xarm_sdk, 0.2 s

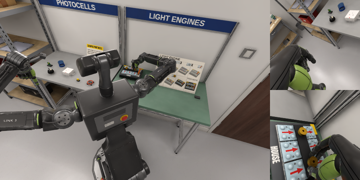R 522 -462 84, 0 -1 -100, 100 4 0, 19, tips 14 30 124, 24 63 125, 6 64 125, -10 43 55, -22 42 50. L 380 332 333, -1 0 -100, -95 -32 1, 36, tips 15 -12 124, 15 -82 125, 6 -43 74, -10 -40 66, -22 -39 59. Base. Camera -421 117 870, 60 -38 -70, -49 -87 5
right.set_servo_cartesian([522.2, -461.5, 83.8, 179.9, 0.5, 92.0])
right.set_gripper_position(167)
right.move_thumb(13.9, 29.7, 123.8)
right.move_index(24.1, 63.5, 125.4)
right.move_middle(5.6, 63.6, 124.9)
right.move_ring(-10.4, 43.4, 55.5)
right.move_little(-22.0, 41.8, 50.4)
left.set_servo_cartesian([379.8, 332.1, 333.3, 179.6, -0.1, -71.5])
left.set_gripper_position(318)
left.move_thumb(14.7, -11.6, 124.3)
left.move_index(14.9, -81.6, 125.5)
left.move_middle(6.2, -43.5, 74.0)
left.move_ring(-9.9, -39.8, 65.8)
left.move_little(-21.5, -38.8, 59.5)
base.move(0.0, 0.0, 0.0)

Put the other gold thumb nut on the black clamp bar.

right.set_servo_cartesian([522.1, -462.7, 83.6, 180.0, 0.6, 92.1])
right.set_gripper_position(38)
right.move_thumb(16.5, 42.1, 120.8)
right.move_index(22.9, 56.6, 123.5)
right.move_middle(5.5, 57.0, 122.6)
right.move_ring(-10.6, 43.7, 55.2)
right.move_little(-21.2, 41.0, 51.2)
left.set_servo_cartesian([379.7, 331.7, 333.6, 179.6, 0.0, -71.5])
left.set_gripper_position(319)
left.move_index(15.0, -81.4, 125.5)
left.move_middle(6.2, -43.9, 74.2)
left.move_ring(-9.9, -39.8, 65.7)
left.move_little(-21.3, -38.8, 59.6)
